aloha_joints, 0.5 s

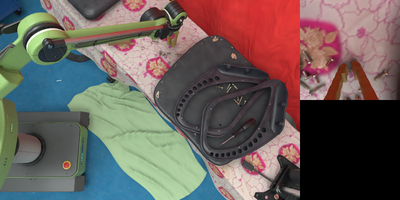R joints -33 74 122 0 89 157, 854 537 17, 1 1 -100, 84 -55 0, 8. Torso joints 71. Camera 769 -83 1103, -3 27 -96, 100 0 -3
[-0.583, 1.300, 2.136, -0.003, 1.545, 2.733, 0.08, 0.071]

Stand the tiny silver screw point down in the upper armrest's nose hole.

[-0.584, 1.295, 2.143, 0.002, 1.549, 2.366, 0.09, 0.071]
